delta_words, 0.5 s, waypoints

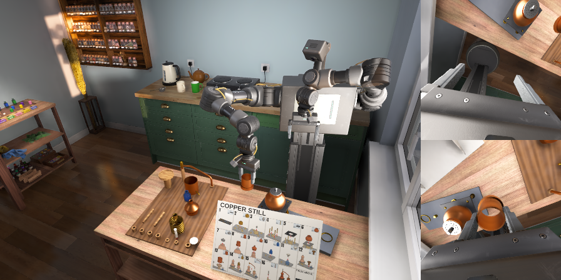R 116 849 1052, 0 100 0, -79 0 62, 54. L 398 693 1158, 0 100 0, -97 0 25, 110. Base. Camera 1079, -4 51 86, 100 7 0

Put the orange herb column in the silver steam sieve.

R right 91 up 50 near 35 tipaway 0 close 10 L right 0 tipaway 0 B500500500
